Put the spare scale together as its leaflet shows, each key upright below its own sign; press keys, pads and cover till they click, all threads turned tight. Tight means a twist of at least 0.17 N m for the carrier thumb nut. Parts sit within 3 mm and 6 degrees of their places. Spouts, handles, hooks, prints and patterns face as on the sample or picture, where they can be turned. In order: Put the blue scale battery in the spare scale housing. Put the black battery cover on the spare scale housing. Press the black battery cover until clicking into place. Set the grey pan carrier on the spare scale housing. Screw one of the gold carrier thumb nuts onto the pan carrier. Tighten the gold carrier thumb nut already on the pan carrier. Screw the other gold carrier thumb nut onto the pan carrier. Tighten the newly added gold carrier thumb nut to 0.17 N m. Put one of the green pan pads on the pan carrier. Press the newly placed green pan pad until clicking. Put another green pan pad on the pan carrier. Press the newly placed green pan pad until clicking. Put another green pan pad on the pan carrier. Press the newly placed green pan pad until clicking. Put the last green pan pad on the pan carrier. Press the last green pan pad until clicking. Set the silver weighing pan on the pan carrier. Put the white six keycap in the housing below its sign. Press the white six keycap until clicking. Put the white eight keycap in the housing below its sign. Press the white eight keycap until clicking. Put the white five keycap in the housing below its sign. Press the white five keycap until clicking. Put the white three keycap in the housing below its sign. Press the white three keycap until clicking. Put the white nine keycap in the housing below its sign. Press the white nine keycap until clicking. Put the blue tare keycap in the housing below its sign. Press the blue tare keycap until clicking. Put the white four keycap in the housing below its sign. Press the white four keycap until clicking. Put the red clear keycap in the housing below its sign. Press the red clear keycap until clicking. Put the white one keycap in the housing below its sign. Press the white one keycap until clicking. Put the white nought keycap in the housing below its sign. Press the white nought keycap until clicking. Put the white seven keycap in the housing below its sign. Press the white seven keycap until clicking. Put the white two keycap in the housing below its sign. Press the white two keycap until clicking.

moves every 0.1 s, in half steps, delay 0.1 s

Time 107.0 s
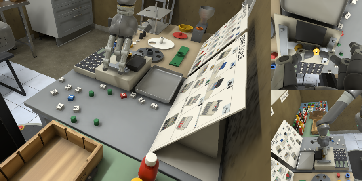C538 R495593419495600493452491413015t500478658i530610668m500517661r470610667e415471424

R500502498498614500500
R500502498500614500500t500501500e504524533
R500502498500614500500m500498499
R500502498500612502500t500499500m500501500
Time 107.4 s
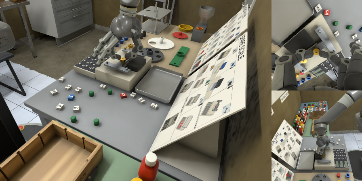C538 R495593419491600499402491482016t500478658i530610668m500517661r470610667e416476431

R500500498500578502500t500498500m500502500
R500500498500530500500t500497500m500504500
hold
R498500500500500500500i500505497m500504500r500505497
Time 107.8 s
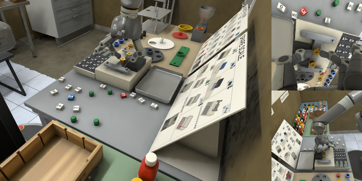C538 R495593419491600503404490528020t500476658i530610668m500520661r470610667e416477433

Ri500510493m500502500r500509494
R500500500500498500500i500511492r500511492
R500500500500466500500i500509493r500509493
R500500500500422498500t500501500i500506495m500500499r500506495
